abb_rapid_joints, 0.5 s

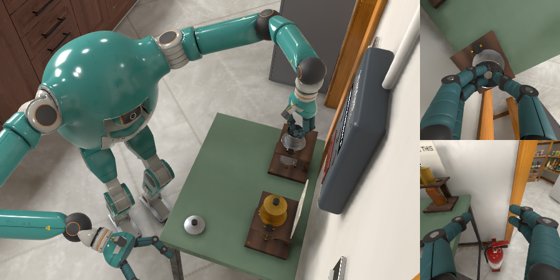R joints 71 85 -44 118 27 -24 152, 645 -196 121, 83 49 -28, 51 -86 -1, 66, tips 0 -42 146, 12 41 146, -12 41 147. L joints 131 84 -84 83 -74 101 -152, 556 360 175, 0 0 -100, -100 1 0, 7, tips 0 12 144, 12 -13 146, -12 -10 146. Torso joints 341. Base. Camera 1004 -320 1098, -49 38 -78, 61 79 0
T_ROB_R: MoveAbsJ [71.2,84.6,-44.2,117.9,27.4,-23.8,151.5], vmax, fine, tool0;
T_ROB_R: g_MoveTo 66.5;
T_ROB_R: Set_thumb [0.0,-42.3,145.5];
T_ROB_R: Set_index [11.5,41.3,146.5];
T_ROB_R: Set_middle [-11.5,41.3,146.6];
T_ROB_L: MoveAbsJ [130.7,83.8,-83.7,82.6,-73.8,100.7,-152.1], vmax, fine, tool0;
T_ROB_L: g_MoveTo 6.6;
T_ROB_L: Set_thumb [0.0,11.9,144.3];
T_ROB_L: Set_index [11.5,-13.1,146.2];
T_ROB_L: Set_middle [-11.5,-10.5,145.9];
Set_torso [341.1];
Set_base [0.0,0.0,0.0];

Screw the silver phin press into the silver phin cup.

T_ROB_R: MoveAbsJ [71.1,84.5,-44.2,117.8,27.4,-23.8,151.6], vmax, fine, tool0;
T_ROB_R: g_MoveTo 67.0;
T_ROB_R: Set_thumb [0.0,-41.9,145.5];
T_ROB_R: Set_index [11.5,41.2,146.5];
T_ROB_L: MoveAbsJ [133.0,83.4,-86.7,82.0,-72.8,100.2,-127.5], vmax, fine, tool0;
T_ROB_L: g_MoveTo 10.9;
T_ROB_L: Set_thumb [0.0,15.1,145.2];
T_ROB_L: Set_index [11.5,-15.1,147.2];
T_ROB_L: Set_middle [-11.5,-11.1,146.0];
Set_base [-0.3,0.0,0.0];
